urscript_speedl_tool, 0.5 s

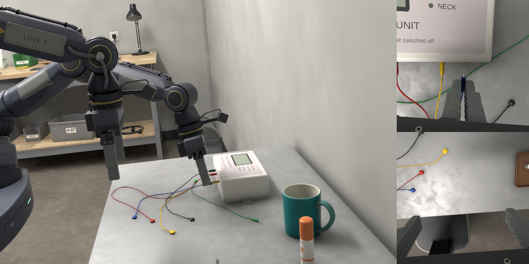R -198 297 864, 0 100 0, 8 0 -100, 110. L -24 435 1068, 18 97 -15, 1 -16 -99, 5. Camera 491, -3 27 96, 100 10 0

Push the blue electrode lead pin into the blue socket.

speedl(in_tool([0.000, 0.000, 0.000, 0.00, 0.00, 0.00]), a=5) # right
rq_move(0) # right
speedl(in_tool([0.007, 0.003, 0.018, 0.01, 0.01, -0.11]), a=5) # left
rq_move(255) # left
